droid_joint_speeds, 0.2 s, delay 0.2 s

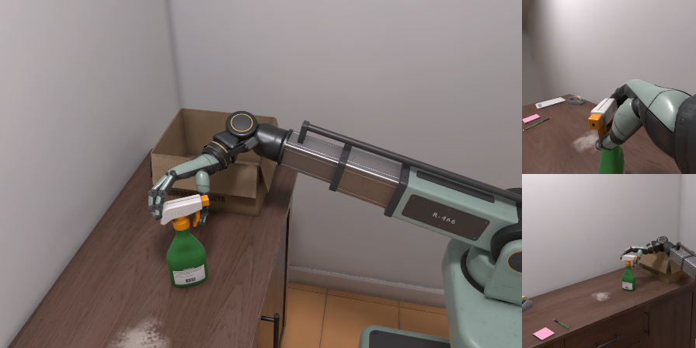R joints 6 101 104 98 69 -72 -30, 711 143 186, -5 76 -65, 83 39 40, 71, tips 12 5 125, 21 91 125, 4 90 125, -13 88 122. Torso joints 462. Camera 411 763 802, 17 -78 -61, -98 -21 0

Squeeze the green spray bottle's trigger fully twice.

[0.00, 0.02, 0.003, 0.003, -0.07, -0.03, 0.06, 0.45, -0.019, -0.101, 0.010, 0.004, 0.072, 0.001, 0.000, 0.051, 0.001, 0.000, 0.005, 0.000, 0.000]
